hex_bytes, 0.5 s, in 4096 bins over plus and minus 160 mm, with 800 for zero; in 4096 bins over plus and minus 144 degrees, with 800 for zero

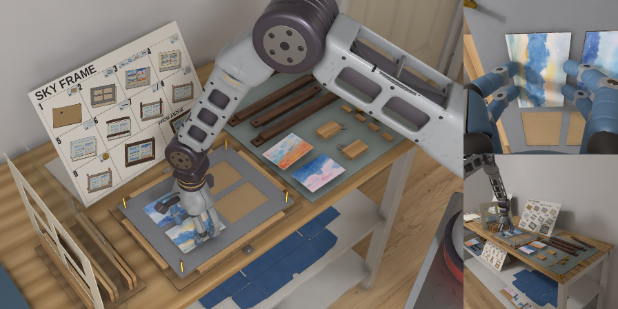R -80 1081 831, 0 100 0, -64 0 77, 55, tips 18 -35 146, 18 36 146, -18 36 146, -18 -38 146. Base. Camera 1919, 0 72 70, 100 0 0

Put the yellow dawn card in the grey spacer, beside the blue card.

7FF7FB80B80080080083B80078980580089E80D8008AE811800757811800800800
